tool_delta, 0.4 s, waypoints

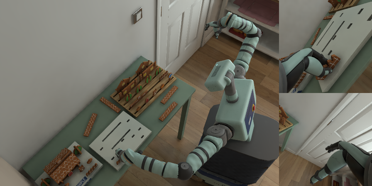R 421 1352 1359, 0 100 0, -59 0 80, 81, tips 13 -10 103, 18 89 104, 3 90 105. L -166 1604 610, -1 100 -7, 69 -5 -72, 4, tips 13 -29 105, 18 -47 105, 4 -45 105. Base. Camera 1647, -3 83 55, 100 4 0

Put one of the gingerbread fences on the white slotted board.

R500500500500500500500 L500500501500500500505t500503500i500496500m500497500 B500500500
